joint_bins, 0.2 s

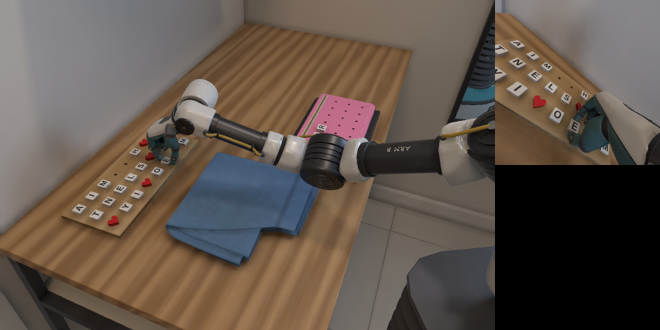R joints 51 35 58 19 -70 10, 610 -578 27, 1 0 -100, 88 -48 1, 11, tips 15 28 125, 15 64 126, 7 44 74, -10 40 66, -22 39 59. Torso joints 259. Base. Camera 490 261 710, -8 -75 -65, -99 11 0

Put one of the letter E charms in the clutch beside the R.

128 128 129 128 127 128 0 128 129 127 128 127 127 128 128 128 128 128 128 128 128 128 128 128 128 128
